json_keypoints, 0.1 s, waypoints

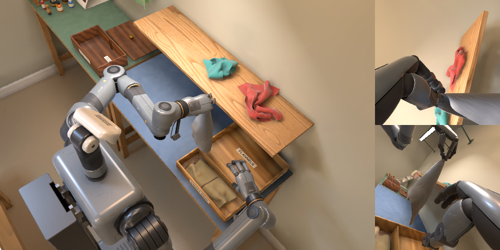R 499 -184 1092, 25 66 -71, 26 66 71, 70, tips 17 4 124, 27 89 125, 6 90 125, -16 90 121. L 528 37 1292, 67 32 -68, -71 55 -44, 0, tips 13 -37 124, 24 -50 125, 6 -51 125, -13 -47 121. Base. Camera -48 -476 2259, 39 42 -82, 78 -63 5
{"right": {"points": [469.1, -263.2, 1176.7, 487.2, -213.3, 1060.0, 510.5, -154.3, 1123.3], "thumb": [16.9, 3.6, 123.8], "index": [27.5, 89.4, 124.9], "middle": [5.6, 90.0, 124.9], "ring": [-16.4, 89.9, 120.8]}, "left": {"points": [448.2, -0.9, 1373.4, 521.1, 42.5, 1288.0, 535.2, 31.5, 1296.8], "thumb": [13.3, -37.0, 124.0], "index": [23.7, -49.9, 124.7], "middle": [5.6, -51.2, 124.8], "ring": [-12.6, -47.3, 121.3]}, "base": [0.0, 0.0, 0.000]}

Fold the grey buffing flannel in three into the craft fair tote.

{"right": {"points": [469.1, -263.2, 1176.8, 487.3, -212.9, 1060.5, 510.3, -154.6, 1123.2], "thumb": [17.1, 3.9, 123.7], "index": [27.0, 89.7, 124.9], "middle": [5.6, 90.1, 124.9], "ring": [-16.1, 90.1, 120.8]}, "left": {"points": [449.0, -13.9, 1355.1, 526.6, 42.9, 1282.6, 540.7, 32.3, 1292.1], "thumb": [20.2, -65.6, 112.4], "index": [21.8, -32.5, 117.3], "middle": [5.6, -43.1, 120.9], "ring": [-12.2, -48.1, 121.3]}}
